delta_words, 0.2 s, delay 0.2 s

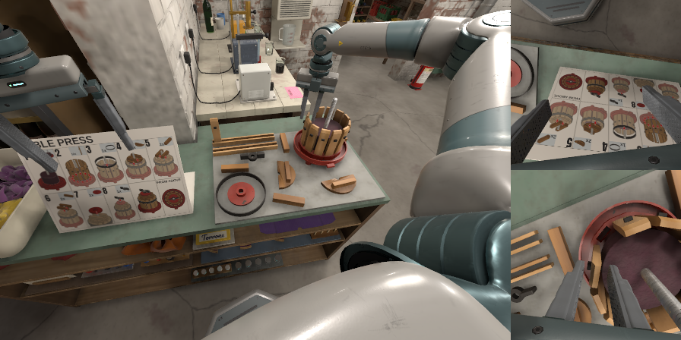R 207 439 647, 0 100 0, 94 0 -35, 33. L -333 275 277, 0 100 0, -90 0 -44, 128. Base. Camera 609, 0 76 64, 100 0 0

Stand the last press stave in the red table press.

R left 45 up 56 away 1 ccw 14 L right 0 B500500500
